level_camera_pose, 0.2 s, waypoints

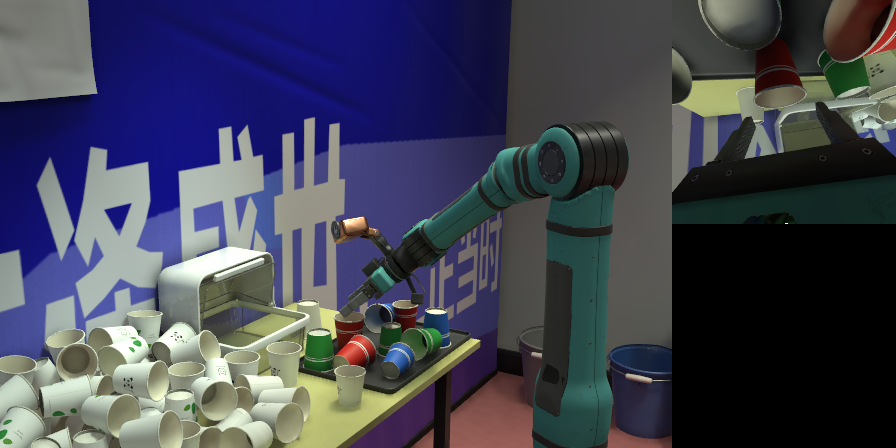R 31 629 1900, -72 67 16, -22 0 -98, 85. Camera 1462, 0 23 97, 100 0 0
R508657725428567516478500402085

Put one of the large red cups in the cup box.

R508662725428567516478500402085
